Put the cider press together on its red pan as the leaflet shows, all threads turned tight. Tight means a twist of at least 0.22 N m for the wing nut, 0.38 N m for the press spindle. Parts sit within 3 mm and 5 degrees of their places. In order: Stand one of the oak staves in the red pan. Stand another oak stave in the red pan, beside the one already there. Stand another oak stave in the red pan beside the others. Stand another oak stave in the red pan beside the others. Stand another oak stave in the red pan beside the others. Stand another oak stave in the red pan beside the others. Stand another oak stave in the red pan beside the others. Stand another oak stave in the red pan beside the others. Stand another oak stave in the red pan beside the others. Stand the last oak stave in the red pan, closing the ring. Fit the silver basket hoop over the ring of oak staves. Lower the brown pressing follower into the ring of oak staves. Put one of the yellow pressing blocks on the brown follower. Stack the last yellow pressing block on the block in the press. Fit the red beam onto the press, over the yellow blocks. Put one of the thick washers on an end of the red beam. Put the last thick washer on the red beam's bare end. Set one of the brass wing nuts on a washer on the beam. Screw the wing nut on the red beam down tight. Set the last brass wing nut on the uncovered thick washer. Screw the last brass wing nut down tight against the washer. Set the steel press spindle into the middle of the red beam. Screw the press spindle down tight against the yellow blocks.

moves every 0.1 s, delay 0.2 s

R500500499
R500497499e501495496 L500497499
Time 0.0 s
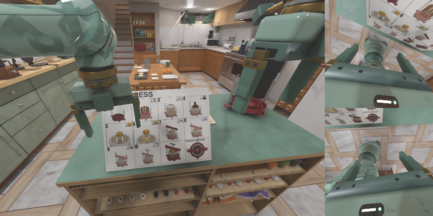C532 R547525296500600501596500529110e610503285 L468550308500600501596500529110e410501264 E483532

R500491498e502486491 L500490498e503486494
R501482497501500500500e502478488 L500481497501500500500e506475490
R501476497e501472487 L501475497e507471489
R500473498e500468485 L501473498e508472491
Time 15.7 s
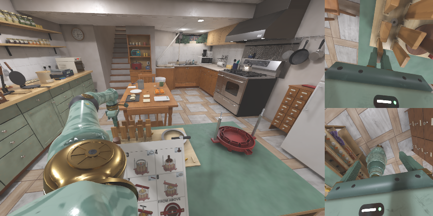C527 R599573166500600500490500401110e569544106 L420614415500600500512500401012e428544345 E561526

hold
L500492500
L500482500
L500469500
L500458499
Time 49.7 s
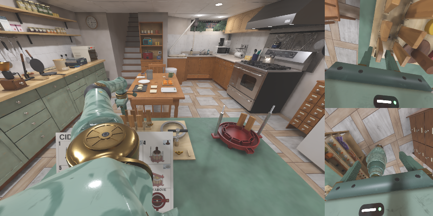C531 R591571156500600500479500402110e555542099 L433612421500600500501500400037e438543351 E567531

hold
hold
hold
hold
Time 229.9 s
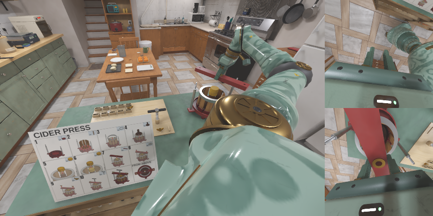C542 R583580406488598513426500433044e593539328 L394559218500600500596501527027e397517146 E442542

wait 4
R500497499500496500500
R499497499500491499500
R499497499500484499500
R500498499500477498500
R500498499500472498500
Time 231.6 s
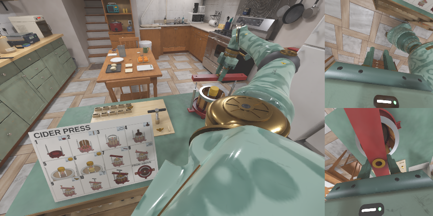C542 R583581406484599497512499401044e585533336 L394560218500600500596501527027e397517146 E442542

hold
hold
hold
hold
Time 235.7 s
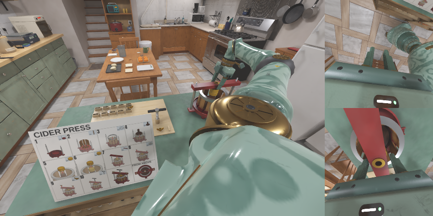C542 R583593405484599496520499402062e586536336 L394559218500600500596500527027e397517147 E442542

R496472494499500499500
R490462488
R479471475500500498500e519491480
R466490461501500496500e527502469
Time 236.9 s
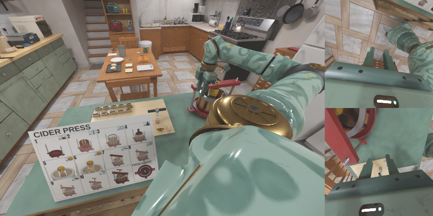C542 R544588376498600499519500402038e594538326 L394559218499600500596501527027e397517147 E442542

R433517496501500495500
R432517498501499496500
R433517498501499496500
R433517498501500496500
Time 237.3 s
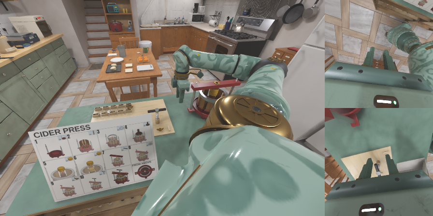C542 R517596373505600500519499402038e576538344 L394559218500600500596501527027e397517147 E442542

R433517498501500496500
R433518498502500496500
R436524498502500496500
R442533498502500496500
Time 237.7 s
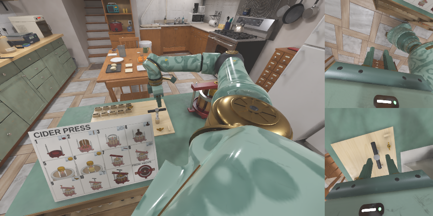C542 R489603373512599501520499402038e548539356 L394559218499600500596501527027e397517147 E442542

R455542498501500497500
R472549499
R487544500
R496532500
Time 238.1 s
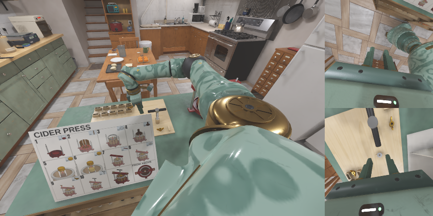C542 R468618373518598502519499402038e525546357 L394559218500600500596501527027e397517147 E442542

R499518500
R499508500
hold
R500500500
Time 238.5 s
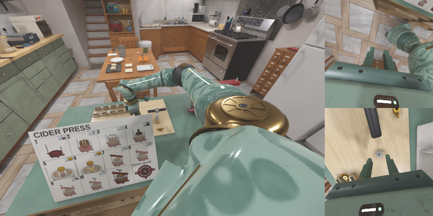C542 R466630373517598503520499402038e522551356 L394559218500600500596500527027e397517147 E442542

hold
hold
hold
hold
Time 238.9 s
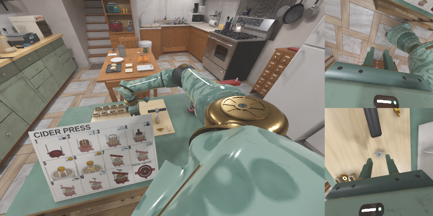C542 R466630373517598503520500402038e522551356 L394559218500600500596500527027e397517147 E442542

hold
R501500500
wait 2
R500501500500500500493
R502510499
R504519499
R504523499
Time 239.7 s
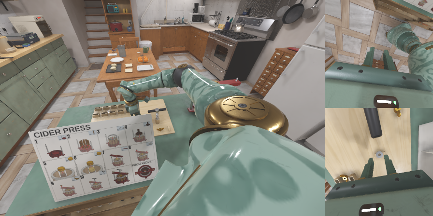C542 R466632373517598503520500402031e522552356 L394559218500600500596500527027e397517147 E442542

R502521500
R500513499
hold
hold
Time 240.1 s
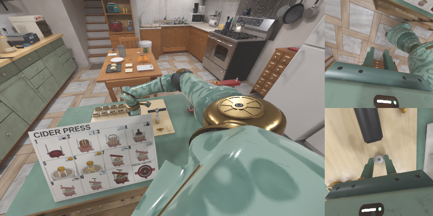C542 R467640373517598503520499402031e521556355 L394559218500600500596500527027e397517147 E442542

R501500500
hold
R501501500
R501502500
R500500500
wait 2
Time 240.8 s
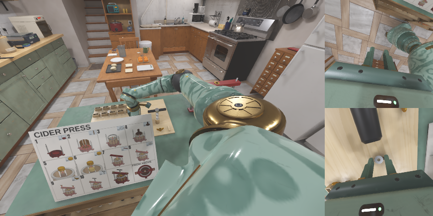C542 R467640373517599503520500402031e521556355 L394559218500600500596500527027e397517147 E442542

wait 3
R501499500
R501499500500500500469
hold
hold
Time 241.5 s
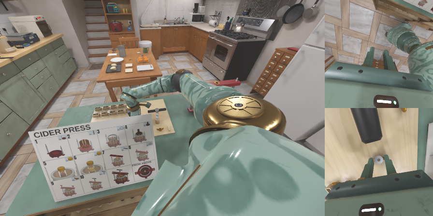C542 R467640373517598503520500402023e521556355 L394559218500600500596500527027e397517147 E442542

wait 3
R500491500
R500480500
R501465500
R503454500
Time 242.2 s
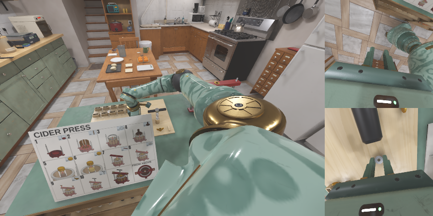C542 R467637373517599503520500402023e522554355 L394559218500600500596500527027e397517147 E442542

R511445503
R521442506500500499500
R535448511500499499500
R547458514
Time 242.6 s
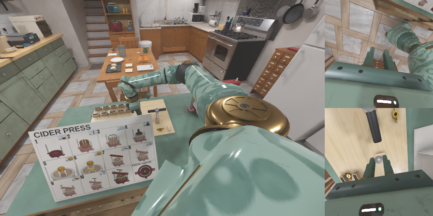C542 R470618374516599504520500402023e531543357 L394559218500600500596500527027e397517147 E442542

R555467517499499499500
R558472519
R559474519500499499500
R560474519
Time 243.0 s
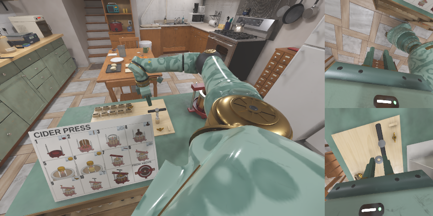C542 R489601380517599504521500402023e550537355 L394559218500600500596500527027e397517147 E442542

R560475519500499500500
R560475520500499500500
R560475520500499499500
R560475519500499499500
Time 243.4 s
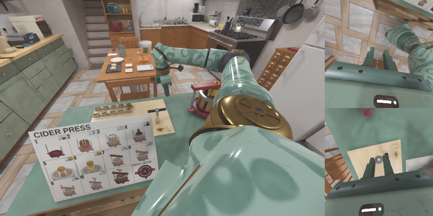C542 R513591387516599504522500403023e569537348 L394559218500600500596500527027e397517147 E442542

R560475519
R560476519500499499500
R555480517e516491486
R546487515e513486488
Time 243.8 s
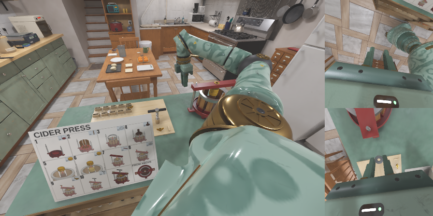C542 R541579396516599504524500403023e580538341 L394559218500600500596500527027e397517147 E442542

R528499510501500499500e509488491
R512510504e506497494
R502510501
hold
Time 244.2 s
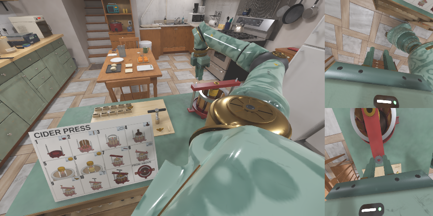C542 R554577400517598504524500403023e583534338 L394559218500600500596500527027e397517147 E442542

hold
hold
hold
hold
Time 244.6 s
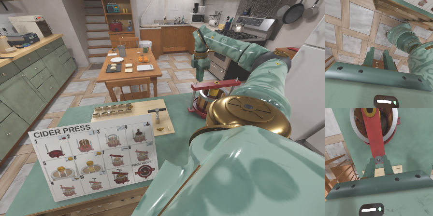C542 R554579400517598504524500403023e584534338 L394559218500600500596500527027e397517147 E442542

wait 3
R497501499
R494503499499500500500
R493504499
R495505499
R497503499500500501500
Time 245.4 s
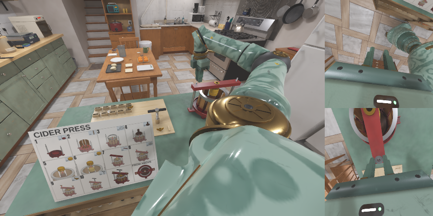C542 R552580400517598503524499403023e583534338 L394559218500600500596500527027e397517147 E442542

hold
hold
R501500500
hold
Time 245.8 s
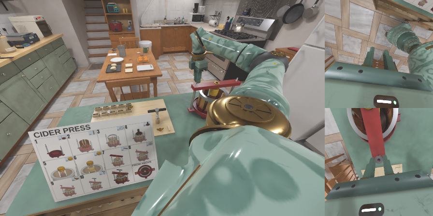C542 R551581400517599503524499403023e583535339 L394559218500600500596500527027e397517147 E442542

R501501500
R501503500
R500504500
R500505500
R500505500
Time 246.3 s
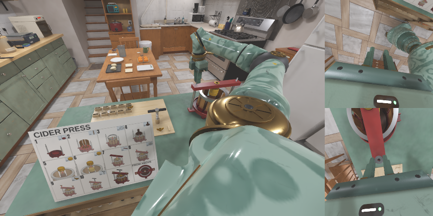C542 R551582400517599503524499403023e583535338 L394559218500600500596500527027e397517147 E442542

R501505499
R500505499
R500505500
R500505500
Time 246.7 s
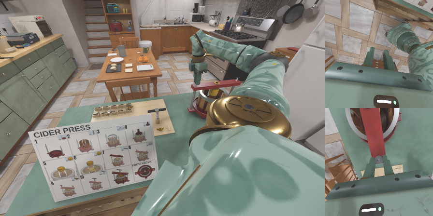C542 R552584400517599503524499403023e583535338 L394559218500600500596500527027e397517147 E442542

R500505500
R501505500
R500505500
R500504500
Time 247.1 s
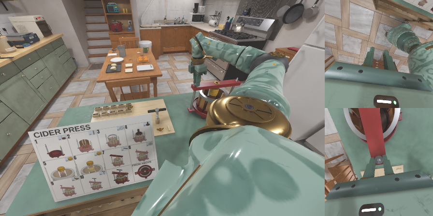C542 R551587400517599503524499403023e583535338 L394559218500600500596500527027e397517147 E442542

R500503500
hold
R500500500
hold
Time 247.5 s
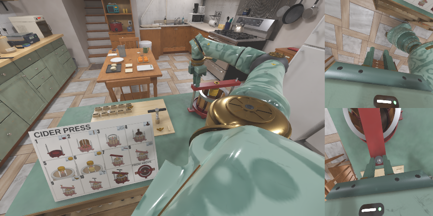C542 R551587400517599504524500403023e583536339 L394559218500600500596500527027e397517147 E442542

hold
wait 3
R501500499500500500513
hold
hold
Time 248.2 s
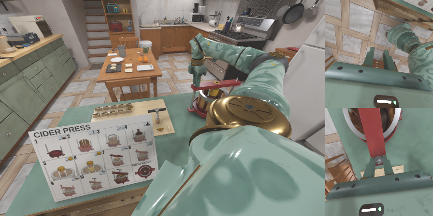C542 R551587400517599503524499403023e583535338 L394559218500600500596500527027e397517147 E442542

hold
R500498501
R500491500
R500482500
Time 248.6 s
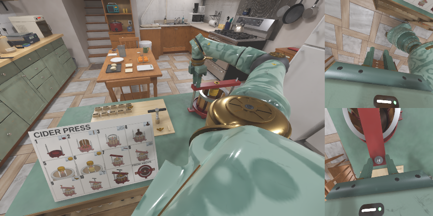C542 R552587400517599503524499403036e583535338 L394559218500600500596500527027e397517147 E442542

R500472499
R500468500
R500474500
R500483500
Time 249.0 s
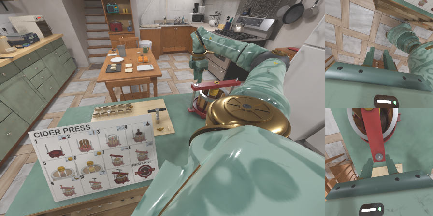C542 R551577400516599504524500403036e582533339 L394559218500600500596500527027e397517147 E442542

R501492500
hold
hold
hold
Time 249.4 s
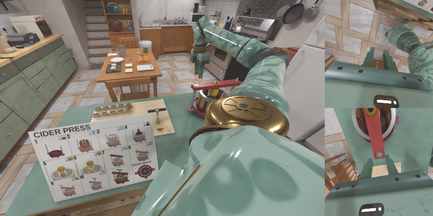C542 R551573400516599503524499403036e582532339 L394559218500600500596500527027e397517147 E442542

B501501503
B505504515
B512509532
B518514549
B521518559
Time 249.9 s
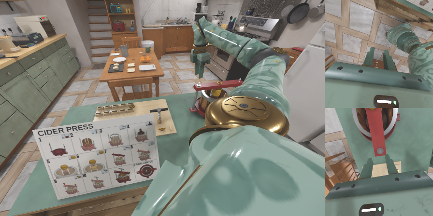C542 R551573400516599503524499403036e581532339 L394558218499600500596501527027e396517146 E442542

B521519561
B519517556
B516513544
R502500500 B510507526
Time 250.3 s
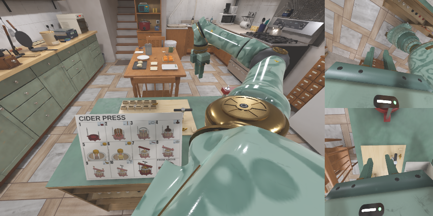C542 R552572400517599503524499403036e582532339 L394559218500600500596500527027e398517147 E443542

B505503514
B507503517
B514505532
B521507547
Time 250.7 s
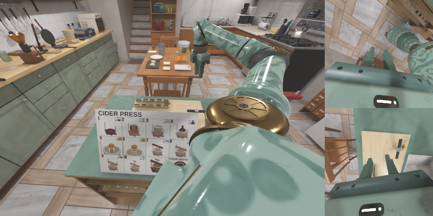C542 R551573400516599503524499403036e581532339 L394559218499600500596501527027e396517147 E442542

B525509556
B525509559
B523508555
B519506544
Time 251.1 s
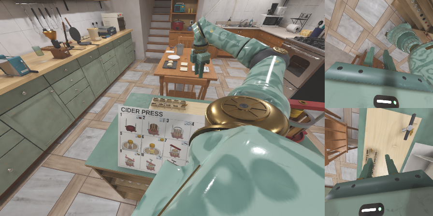C542 R551573400517599503524499403036e586532337 L394559218500600500596500527027e397517148 E443542

B513504529
hold
hold
hold
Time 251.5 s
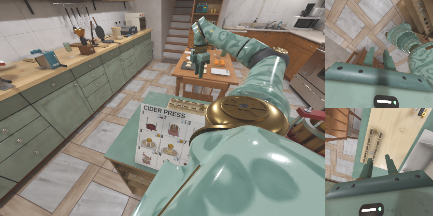C542 R552573400517598503524499403036e583532339 L394559218500600500596500527027e398517146 E443542

hold
hold
hold
hold
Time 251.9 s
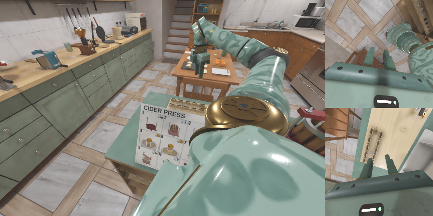C542 R551573400517599503524499403036e582532339 L394559218500600500596500527027e397517147 E442542

E499500
E487497
E461490
E430481
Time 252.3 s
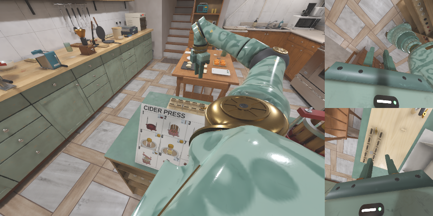C542 R547573401516599504526499404036e579532341 L394559215500600500596500530027e399517144 E441542

E407475
E404475
E423480
hold
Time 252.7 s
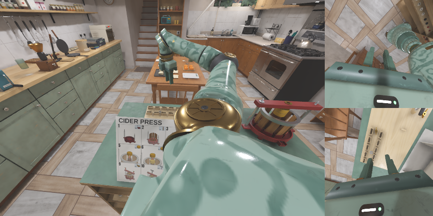C537 R483575406514599509559499419036e534534361 L405561178500600500579500561027e435519113 E421536

hold
hold
hold
hold
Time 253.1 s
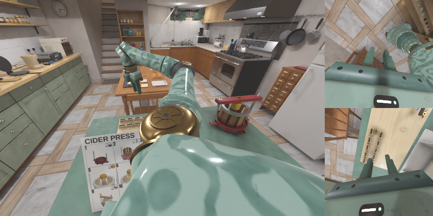C535 R464575402513599511567499426036e519535364 L411562167500600500572500570027e448520106 E414535

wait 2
R499505501500506501500
R496511502501513502500
R493520503502522503500
R491528504502530504503
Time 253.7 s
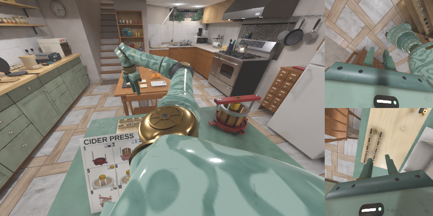C535 R463578403512599510561501420036e519536364 L412562167500600500572500570027e448520106 E414535

R489534505502536506500
R488536505502540506500
R488537506502541506500
R488538506501542505500
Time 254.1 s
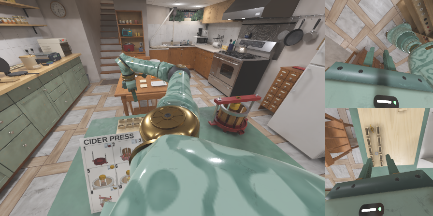C535 R458591405510599508516506401039e515539364 L412562167500600500572500570027e448520106 E414535

R488538506501542505500
R487538506501542505500
R487538506501542505500
R488538506500542505500
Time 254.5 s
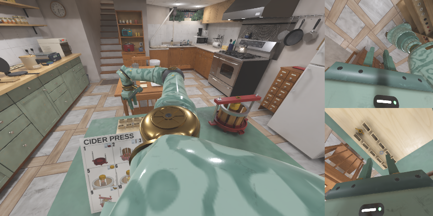C535 R453607407507600505457507410039e509541365 L412562167500600500572500570027e448520106 E414535

R488538506500542504500
R488538506499541503500
R488535506499538503500
R490531505499535503500e474510497
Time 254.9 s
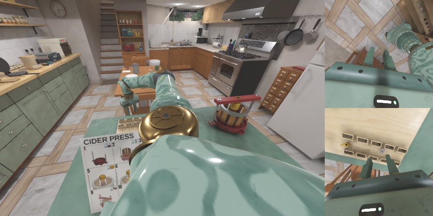C535 R448624410503600502413504451039e498544365 L412562167500600500572500570027e448520106 E414535

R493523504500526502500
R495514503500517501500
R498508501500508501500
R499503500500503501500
